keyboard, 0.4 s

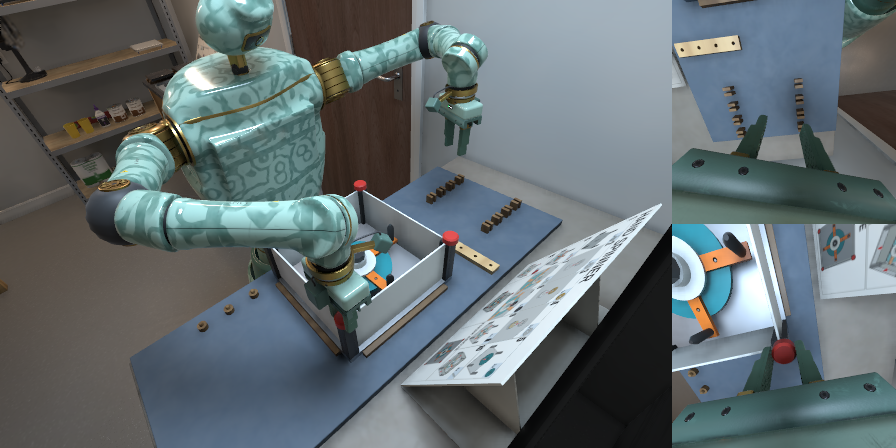R -54 496 337, 1 100 0, 61 -1 -79, 31. L 244 452 786, 0 100 0, -31 0 95, 46. Base. Camera 1452, -9 65 76, 99 13 0

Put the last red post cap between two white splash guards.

R> r1 z15
